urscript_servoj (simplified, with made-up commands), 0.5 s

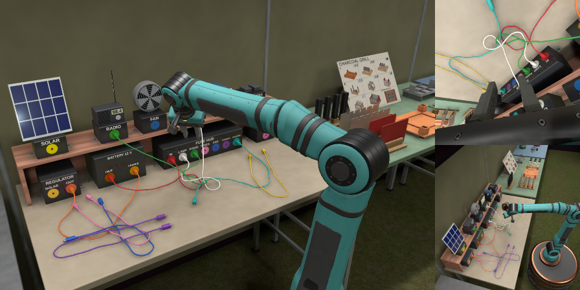R joints -31 -12 103 -26 75 64, 559 188 253, 43 -24 -87, 49 87 0, 34. Base. Camera -638 446 819, 86 -25 -45, -28 -96 -1
servoj([-0.5418, -0.2133, 1.7968, -0.4610, 1.3099, 1.1160])
rq_move(176)
set_base([0.000, 0.000, 0.0000])

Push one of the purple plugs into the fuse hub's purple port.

servoj([-0.8287, -0.1536, 1.8896, -0.6395, 1.5208, 1.7887])
set_base([0.000, 0.000, 0.0002])
